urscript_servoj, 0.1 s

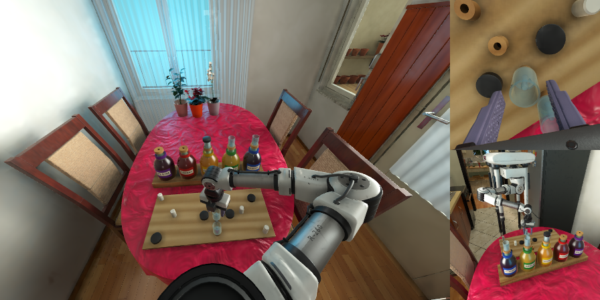R joints 71 96 -106 133 83 -74 94, 583 -44 850, 1 -1 -100, -53 -85 0, 51. Torso joints 668. Base. Head -11 40. Camera 253 -17 1470, 75 -15 -64, -20 -98 0
servoj([1.2464, 1.6711, -1.8535, 2.3202, 1.4411, -1.2994, 1.6411])
rq_move(136)
set_torso([0.668])
set_base([0.000, 0.000, 0.0000])
set_head([-0.1988, 0.6979])

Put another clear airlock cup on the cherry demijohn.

servoj([1.2393, 1.6389, -1.9037, 2.3055, 1.3841, -1.2823, 1.6466])
